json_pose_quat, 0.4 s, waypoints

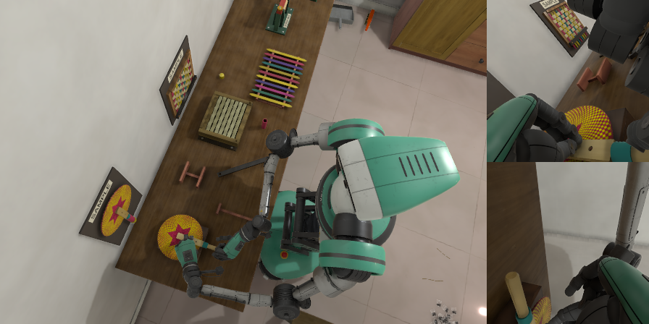R 458 211 119, 80 -3 -60, 7 100 4, 28, tips 16 17 124, 15 76 125, 6 43 73, -10 41 64, -22 40 57. L 574 200 68, 19 -38 -90, -39 81 -43, 0, tips 17 -51 122, 25 -54 126, 6 -48 123, -10 -43 56, -22 -42 51. Base. Camera 406 316 1413, 0 -35 -94, -99 -15 5
{"right": {"position": [0.458, 0.211, 0.119], "rotation": [0.447, 0.039, 0.894, 0.002], "gripper": 0.028, "thumb": [0.016, 0.017, 0.124], "index": [0.015, 0.076, 0.125], "middle": [0.006, 0.043, 0.073], "ring": [-0.010, 0.041, 0.064], "little": [-0.022, 0.040, 0.057]}, "left": {"position": [0.574, 0.200, 0.068], "rotation": [0.052, -0.219, 0.951, -0.212], "gripper": 0.000, "thumb": [0.017, -0.051, 0.122], "index": [0.025, -0.054, 0.126], "middle": [0.006, -0.048, 0.123], "ring": [-0.010, -0.043, 0.056], "little": [-0.022, -0.042, 0.051]}, "base": [0.000, 0.000, 0.000]}

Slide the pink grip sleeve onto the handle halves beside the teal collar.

{"right": {"position": [0.456, 0.211, 0.129], "rotation": [0.446, 0.040, 0.894, 0.000], "index": [0.015, 0.077, 0.125], "middle": [0.007, 0.043, 0.074], "ring": [-0.010, 0.040, 0.066], "little": [-0.022, 0.039, 0.059]}, "left": {"position": [0.573, 0.201, 0.062], "rotation": [0.048, -0.220, 0.951, -0.210], "thumb": [0.016, -0.061, 0.117], "index": [0.022, -0.045, 0.122], "middle": [0.006, -0.043, 0.121], "ring": [-0.011, -0.043, 0.057], "little": [-0.021, -0.042, 0.051]}}
